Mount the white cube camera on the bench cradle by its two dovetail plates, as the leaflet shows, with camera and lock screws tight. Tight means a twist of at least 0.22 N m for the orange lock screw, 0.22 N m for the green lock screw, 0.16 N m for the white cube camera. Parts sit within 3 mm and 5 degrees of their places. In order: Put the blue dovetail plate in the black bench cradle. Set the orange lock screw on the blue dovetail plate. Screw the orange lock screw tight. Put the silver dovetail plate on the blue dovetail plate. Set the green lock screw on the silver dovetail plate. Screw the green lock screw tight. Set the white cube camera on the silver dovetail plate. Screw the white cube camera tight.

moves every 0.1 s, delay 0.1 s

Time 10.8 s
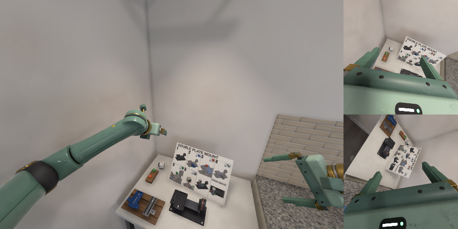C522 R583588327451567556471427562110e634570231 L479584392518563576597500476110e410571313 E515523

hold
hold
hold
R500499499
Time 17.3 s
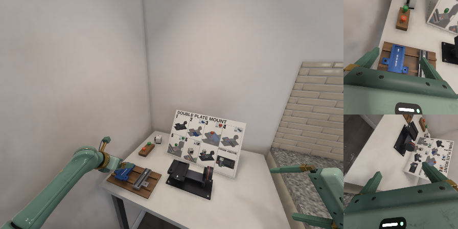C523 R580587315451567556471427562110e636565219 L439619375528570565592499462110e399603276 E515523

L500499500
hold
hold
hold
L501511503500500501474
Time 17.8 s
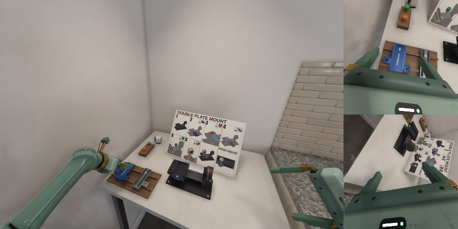C523 R580587315451567556471427562110e636565219 L438619375527571565592500462110e399603275 E515523

L502522506
L503525507
L503524506e512508499
L503520505e510507500
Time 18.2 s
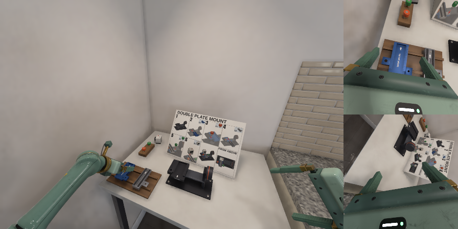C523 R580587315451567556471427562110e636565219 L439627377527571565592500462110e401605275 E515523

L502515504e502501501
L501508503e496496502
L500503501500499500460e495495502
L500501499500500500460e496497501
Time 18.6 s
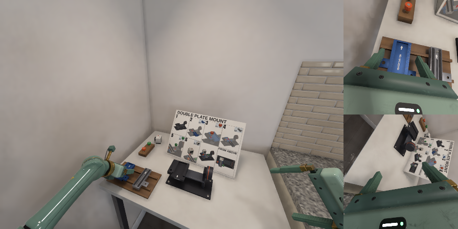C523 R580587315451567556471427562110e636565219 L440634380527571565592500462084e403606276 E515523

L500500499500500500485
hold
L500498500
L501490499
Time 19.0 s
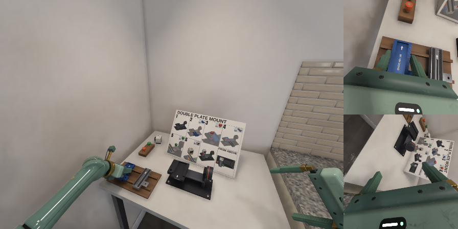C523 R580587315451567556471427562110e636565219 L440634380526571565593500462052e402605276 E515523

L503480498
L514476494
L526476489
L539477483e514507504
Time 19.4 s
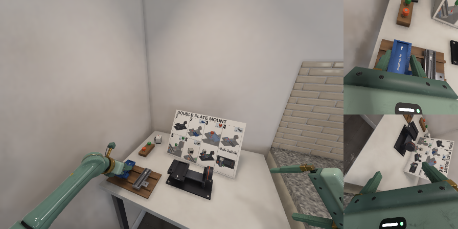C523 R580587315451567556471427562110e636565219 L442628378526571565593500463052e401603277 E515523

L547478479e520510505
L550479475e523511506
L550481473e525511506
L550484472e529511505
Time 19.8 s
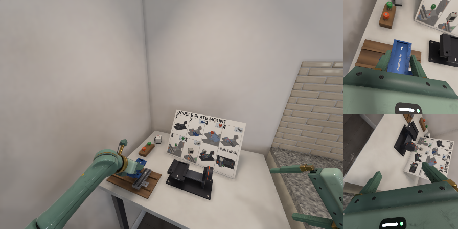C523 R580587315451567556471427562110e636565219 L461618370526571566593501463052e408607280 E515523

L550487471e533511504
L551493470500501500500e537513501
L551499471e538513498
L546505476e534511496
